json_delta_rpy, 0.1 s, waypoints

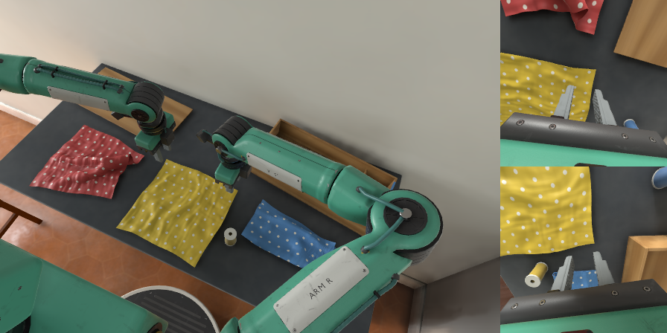R 519 -119 943, -1 0 -100, 100 -2 -1, 32. L 527 104 941, 0 0 -100, 100 -3 0, 32. Base. Camera 144 -285 1706, 49 16 -85, 38 -92 5

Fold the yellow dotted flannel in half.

{"right": {"position": {"x": -0.1, "y": 0.6, "z": -20.1}}, "left": {"position": {"x": 0.0, "y": 0.6, "z": -19.5}, "rotation": {"roll": 0.3, "pitch": 0.2, "yaw": -0.3}}, "base": {"forward": 0.1, "left": 0.0, "turn_left": 0.0}}
